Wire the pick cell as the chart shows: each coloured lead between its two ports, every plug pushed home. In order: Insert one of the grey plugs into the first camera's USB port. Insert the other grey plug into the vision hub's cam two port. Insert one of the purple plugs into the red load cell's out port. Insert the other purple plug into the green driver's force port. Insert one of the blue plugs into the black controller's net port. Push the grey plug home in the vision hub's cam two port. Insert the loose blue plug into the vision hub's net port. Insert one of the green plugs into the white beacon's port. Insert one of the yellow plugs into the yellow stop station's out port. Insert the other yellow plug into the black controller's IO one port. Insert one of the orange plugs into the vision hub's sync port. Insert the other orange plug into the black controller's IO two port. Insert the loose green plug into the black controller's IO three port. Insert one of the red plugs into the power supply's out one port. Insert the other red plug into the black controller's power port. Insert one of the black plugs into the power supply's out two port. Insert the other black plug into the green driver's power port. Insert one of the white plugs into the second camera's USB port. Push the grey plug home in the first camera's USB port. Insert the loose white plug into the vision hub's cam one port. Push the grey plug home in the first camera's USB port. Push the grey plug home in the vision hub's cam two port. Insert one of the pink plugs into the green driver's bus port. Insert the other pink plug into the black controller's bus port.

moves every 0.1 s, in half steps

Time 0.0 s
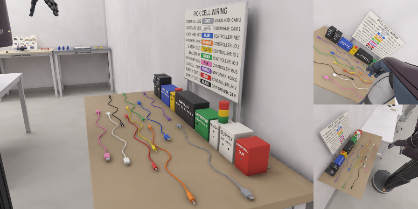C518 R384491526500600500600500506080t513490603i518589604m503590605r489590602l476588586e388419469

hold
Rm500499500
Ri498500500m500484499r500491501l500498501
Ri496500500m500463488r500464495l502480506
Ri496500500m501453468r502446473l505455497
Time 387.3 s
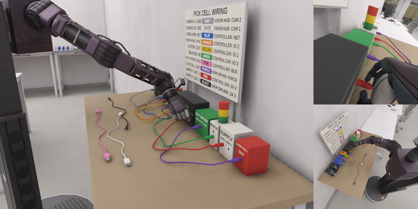C518 R527600497539592507519500402010t513523590i515555592m506537557r492535550l482534545e451529490

R496496500t502501500m500500505l500500503
R488482497i500499500m500499504r500500502l500500502
R475464494m500499504l500500501e499468459
R462444489r500500502l500500501
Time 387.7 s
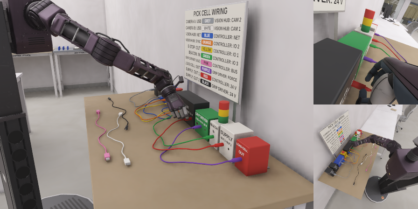C518 R524596496540592507519500402009t514524591i515555592m506536562r492534553l482534548e451527486

R455436487r500500502l500500501
R458440488l500500501
R468454492
R480474496r500500501
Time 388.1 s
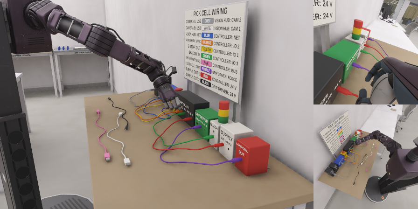C518 R517586494540591507519500402009t514524591i515555592m506536562r492534554l482534549e449517475

hold
Rr500499501l501499501
hold
hold
R494496492498490510500t500498500i500502500
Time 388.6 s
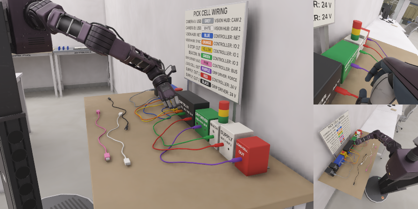C518 R517585494539592507518500402009t514524591i515555592m506536562r492533556l482533550e449516474

R488494483495480522500
R482492471490468535500
R478494466484460542500
R476496462481456546500
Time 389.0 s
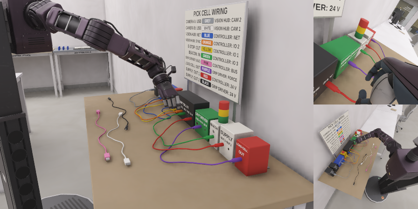C518 R514585489519598507536499407011t514522591i515557592m506536562r492533556l482533550e448511471

R475498463477454546500
R475502463474454545500
R475508463471454542500
R474516466467456539500
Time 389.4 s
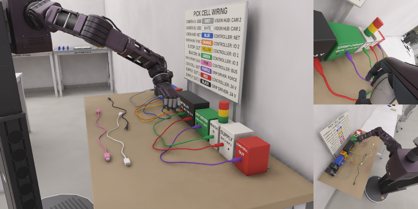C518 R508585481490599492562500422011t514522591i515557592m506536562r492533556l482533550e448509469

R474520466464456536500
R473528468462456532500
R472532467461456531500
R470536467458456528500
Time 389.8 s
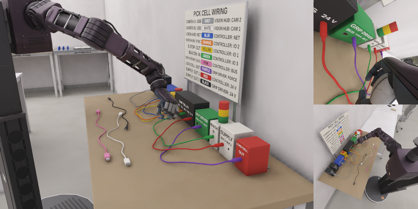C518 R503590473475590464582500443011t514522591i515557592m506536563r492533556l482533550e448511470

R470538467456456524500
R473534475462462517500
R480526480472472510500
R487514491485484505500
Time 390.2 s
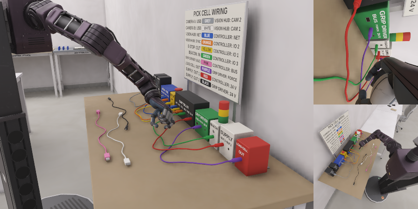C518 R498596467477574437594500466011t514522591i515557592m506536563r492533556l482533550e447516471

hold
R498500501498500501500
hold
hold
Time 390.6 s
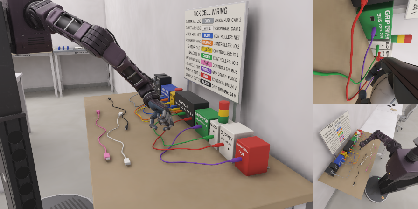C518 R498597466478572434595500468011t514522591i515557592m506536563r492533556l482533550e447517472

hold
B497502503
B489508513
B477517527
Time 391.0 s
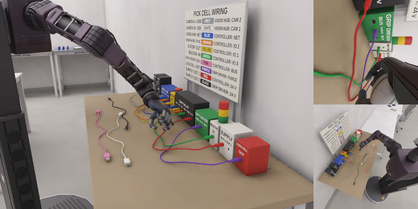C518 R497598470479572434595500470011t514522591i515557592m506536563r492533556l482533550e446517473

B466525541
B456531551
B451534557
B448536560
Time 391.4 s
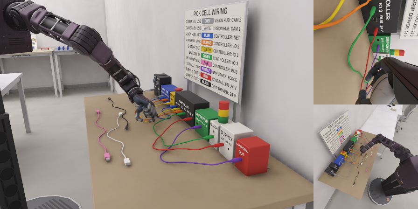C518 R482597489489572431599500484011t514522591i515557592m506536563r492533556l482533550e433517484

B449535560
B455531553
B462526544
B473519531
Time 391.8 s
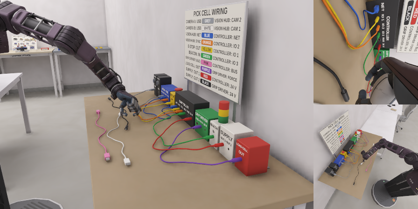C518 R466596505499572431600500499011t514522591i515557592m506536563r492533556l482533550e418517494

B485510517
hold
hold
hold
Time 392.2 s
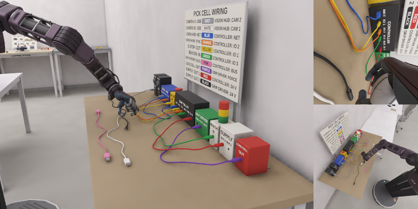C518 R465597507500572431600500501011t514522591i515557592m506536563r492533556l482533550e414517496

hold
hold
hold
hold
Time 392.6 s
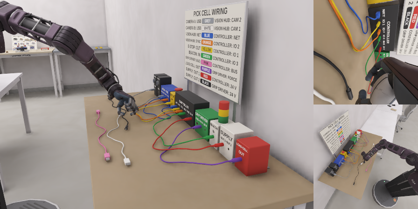C518 R464597507501572431600500500011t514522591i515557592m506536563r492533556l482533550e414517496

hold
hold
hold
R497508493
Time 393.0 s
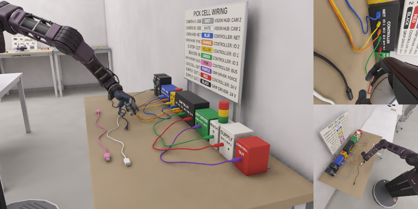C518 R464597507500572431600500500011t514522591i515557592m506536563r492533556l482533550e414517496

R497520484500502500500
R497532473
R495538469500504500500
R496534471
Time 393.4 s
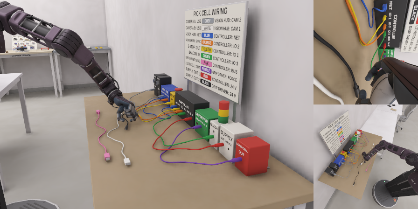C518 R464603502499572430600500499011t514522591i515557592m506536563r492533556l482533550e413519496

R495526478500502500500
R497518484
R498514486
R499512487
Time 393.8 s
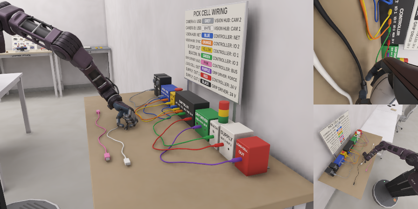C518 R464607499499572431600500498011t514522591i515557592m506536563r492533556l482533550e413522496

R498510490
R498506495
R497504497
hold
Rt501505500i500496500
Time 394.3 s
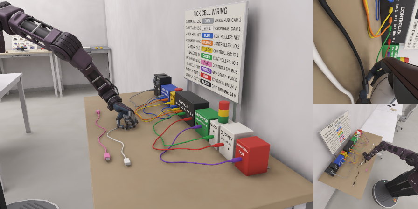C518 R464608498499572431600500498011t514523590i515557591m506536563r492533556l482533550e412522496

hold
Ri500496501
Ri501496501
Ri501496501
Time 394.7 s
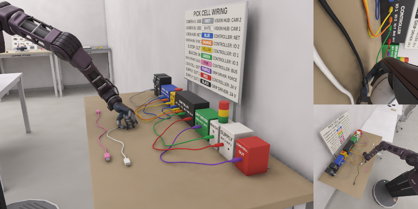C518 R464608497499572431600500498005t514527590i515553591m506536562r492533556l482533550e412522496

Ri500495500
Rt500496500i500495500
Ri501495500
Rt500501500i500498499
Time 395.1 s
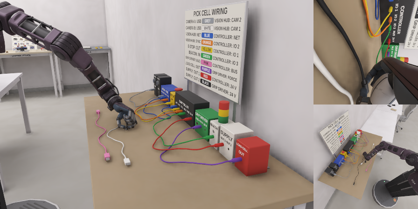C518 R464608497499572431600500498005t514525590i515549591m506536562r492533556l482533550e412522496

Rt501506499i501497498m500500498r500501498l500500498
Rt501509497i501495497m500500497r500500497
hold
Ri501494498m500500497r500500498l501500498
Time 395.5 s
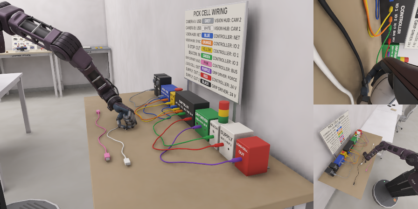C518 R464608497499572431600500498002t514528590i515549591m506536560r492534553l482533548e412522496

Rm500500497r500500498
Rt501506498r500500498l501500498
Ri501493497m500500497r500500498l500500498
hold
Rt501507497m500500497r500500498l500500498
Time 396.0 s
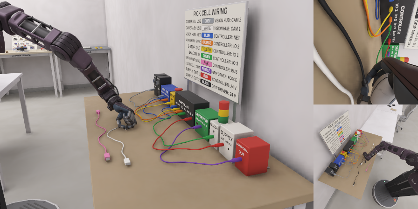C518 R464608497499572431600500498002t514528590i515549591m506536556r492534550l483533545e412522496

R496490502t501509496i502490495r500500498l500501498
R496466502t501510496m500501498
R496440502500494500500t501509496i502491495r500501499
R491424504500482500500t501505498i501494497m500501499l500501499
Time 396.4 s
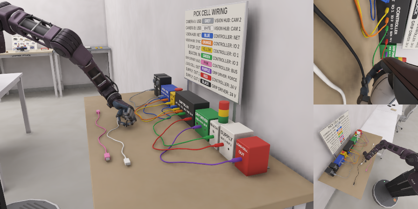C518 R463602497500572431600500499002t514528590i516549591m506537553r492534548l482534544e413517493

R486432504499468498500t501506497i501493496r499501499
R482448504499456498500t501508497i501492496
R479466503501448497500t501509496i502491495r499501499l500501500
R477476504501446497500t501510495i502490494
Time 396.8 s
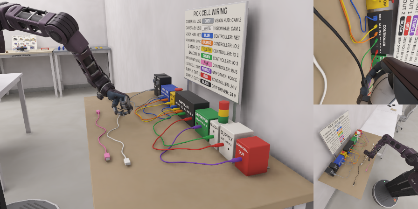C518 R461592498519572433597499525002t515528590i516548591m506538553r491535548l482535543e414504486

R477480504501444497500r500501499
R477482504501444497500t501511495i501489494r500501499
R479486503502450499500
R483492501502460499500
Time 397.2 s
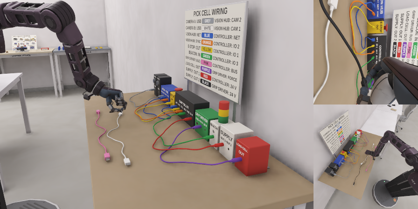C518 R458589499542572445582497558002t514528590i515548592m506538553r491536547l482535543e413495483

R489496500500474500500t501510495i502490494
R494498501500488500500t501507497i502493496
Rt500505498i501494497
hold
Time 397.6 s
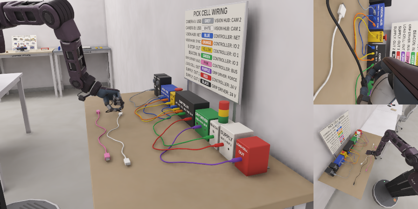C518 R457588499548572450574497567002t515528590i516548592m506538553r491536547l482535543e412493482

hold
hold
hold
R502500504
hold
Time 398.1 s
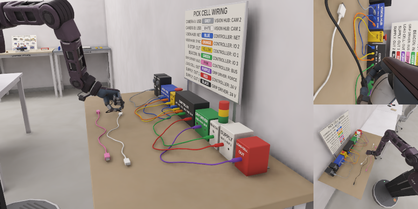C518 R457588499548572450574497567002t514528591i515548592m506538553r491536547l482535543e413493482

hold
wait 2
B498497501
B494492504
B488485507
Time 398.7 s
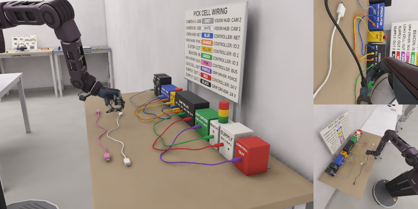C518 R458588499549572450574497567002t514528591i515548592m506538553r491536547l482535543e413493481

B483479510
B479473512
B475468515
B471463517
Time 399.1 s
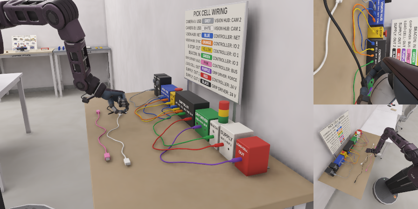C518 R464588492550572452572497570002t514528591i515548592m506538553r491536547l482535543e420493473

B467458519
B464454521
B460449523
B458446525
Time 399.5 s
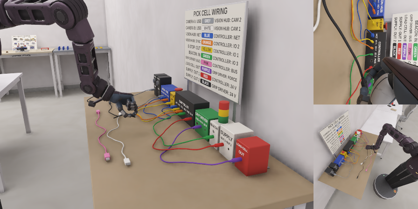C518 R475588480553572455567497574002t514528591i515548592m506538553r491536547l482535543e432493458

B457444526
B455441527
B455441527
B454439528
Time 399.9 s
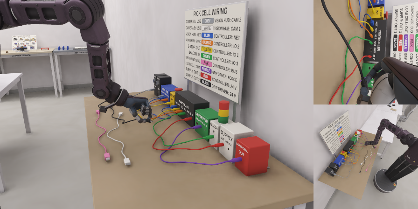C518 R490588465556572459562497579002t514528591i515548592m506538553r491536547l482535543e448493441

B454439528
B453440528
B455442527
B456443526
